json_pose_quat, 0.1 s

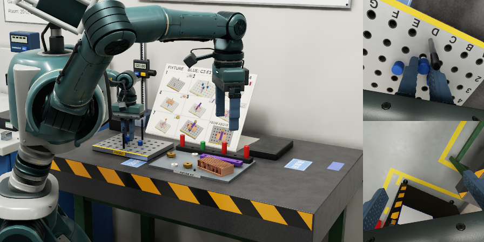R 411 -304 322, 0 0 -100, 0 100 0, 110. L 246 436 60, 0 0 -100, -87 49 0, 17. Base. Camera 88 -1490 659, 17 95 -27, 98 -18 0
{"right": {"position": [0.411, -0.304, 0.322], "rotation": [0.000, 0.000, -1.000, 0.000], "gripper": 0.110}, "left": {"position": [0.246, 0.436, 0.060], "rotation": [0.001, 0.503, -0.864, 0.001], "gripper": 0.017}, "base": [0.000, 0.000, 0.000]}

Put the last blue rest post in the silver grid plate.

{"left": {"position": [0.246, 0.434, 0.054], "gripper": 0.000}}
